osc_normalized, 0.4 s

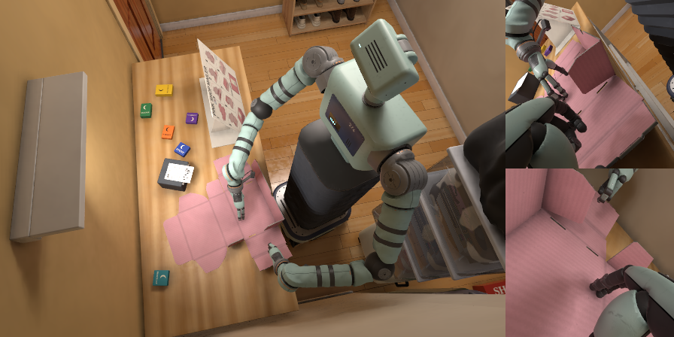R 464 -1 13, 2 2 -100, 33 94 2, 81, tips 13 -7 103, 18 89 104, 3 90 105. L 430 254 51, 7 2 -100, -5 100 2, 28, tips 12 -12 90, 13 -68 91, 5 -36 62. Base. Camera 539 344 1300, -14 -35 -93, -90 43 -2

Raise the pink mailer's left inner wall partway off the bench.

[-0.001, -0.003, 0.000, 0.000, 0.000, 0.000, -0.99, 0.000, 0.000, 0.000, 0.000, 0.000, 0.000, 0.000, 0.000, 0.000, 0.000, -0.088, 0.082, 0.132, 0.006, 0.009, 0.39, 0.000, 0.000, 0.000, 0.000, 0.000, 0.000, 0.000, 0.000, 0.000, 0.000, 0.000, 0.000]
